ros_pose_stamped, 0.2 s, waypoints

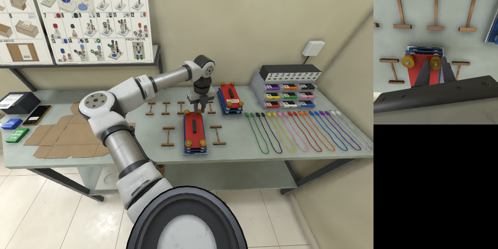R 737 -60 87, 0 0 -100, 30 -95 0, 25. Base. Head 0 50. Camera 247 0 566, 64 0 -77, 0 -100 0
pose: {position: {x: 0.7371, y: -0.0599, z: 0.0873}, orientation: {x: -0.988, y: -0.154, z: 0.001, w: 0.002}}
gripper: {position: 0.0253}
base: {forward: 0.0000, left: 0.0000, turn_left: 0.000}
head: {pan: 0.003, tilt: 0.873}

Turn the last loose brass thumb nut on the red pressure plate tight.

pose: {position: {x: 0.7372, y: -0.0601, z: 0.0874}, orientation: {x: -0.997, y: 0.073, z: 0.001, w: 0.002}}
gripper: {position: 0.0175}
head: {pan: 0.006, tilt: 0.872}
